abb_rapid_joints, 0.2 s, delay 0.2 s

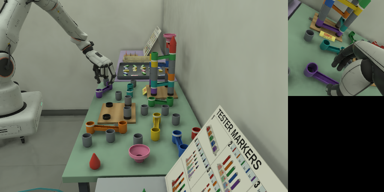R joints -54 35 97 -64 67 100, 512 404 79, 0 0 -100, 83 -56 0, 53, tips 22 29 177, 34 104 178, 9 104 178, -14 57 94, -31 56 85. Torso joints 528. Base. Camera 359 -988 556, 26 89 -38, 96 -28 0
MoveAbsJ [-54.5,34.7,97.4,-64.4,66.6,100.0], vmax, fine, tool0;
g_MoveTo 53.4;
Set_thumb [21.6,29.4,176.9];
Set_index [34.1,104.1,177.9];
Set_middle [9.1,104.0,178.0];
Set_ring [-14.3,57.2,93.9];
Set_little [-30.6,55.7,84.8];
Set_torso [528.3];
Set_base [0.0,0.0,0.0];

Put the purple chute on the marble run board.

MoveAbsJ [-54.5,35.7,97.1,-64.5,66.4,100.5], vmax, fine, tool0;
g_MoveTo 45.3;
Set_thumb [21.5,35.3,176.9];
Set_index [34.1,99.1,177.9];
Set_middle [9.1,99.1,178.0];
Set_ring [-14.4,57.7,93.5];
Set_little [-30.3,55.8,84.7];
Set_base [-0.1,0.3,0.0];
